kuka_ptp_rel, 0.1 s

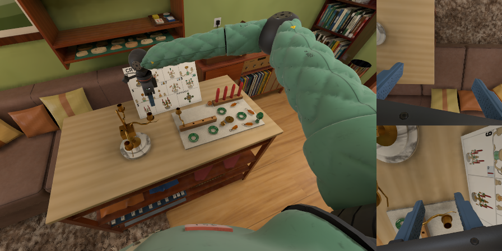R joints 94 18 -105 95 -87 78 -26, 752 42 188, -3 -1 -100, 98 20 -3, 48. L joints 21 110 -8 110 114 -95 16, 538 598 556, 0 0 -100, 0 100 0, 110. Torso joints 745. Base. Head -9 50. Camera 138 -64 703, 63 -8 -78, -16 -99 -3

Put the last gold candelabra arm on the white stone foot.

R: PTP_REL {A1 -0.43, A2 1.61, A3 -0.93, A4 0.42, A5 -0.51, A6 -0.70, A7 -0.35}
L: PTP_REL {A1 0.34, A2 -0.18, A3 -0.64, A4 0.23, A5 -0.29, A6 0.29, A7 0.05}
SET_torso({t1 4.6})
